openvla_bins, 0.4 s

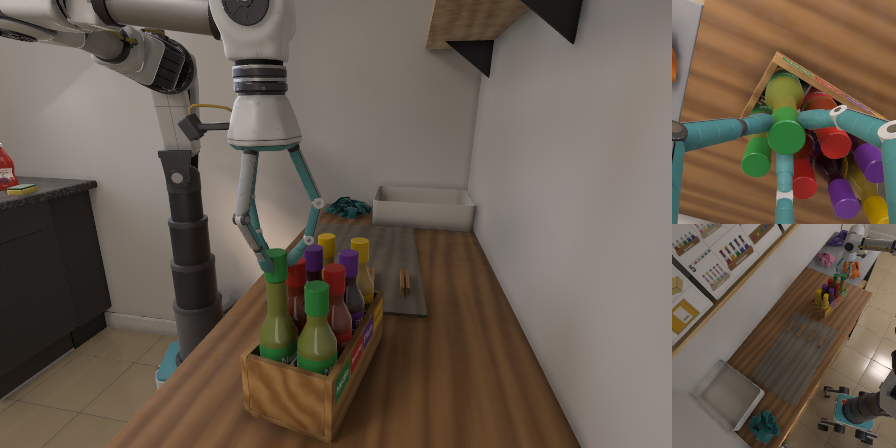R -80 46 477, 2 95 32, 36 -30 88, 25, tips 0 -17 199, 18 10 199, -16 10 199. Base. Camera 427, 1 -95 -30

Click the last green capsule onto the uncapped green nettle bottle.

128 149 135 128 128 129 14 128 128 128 128 128 128 128 128 128 128 128 128
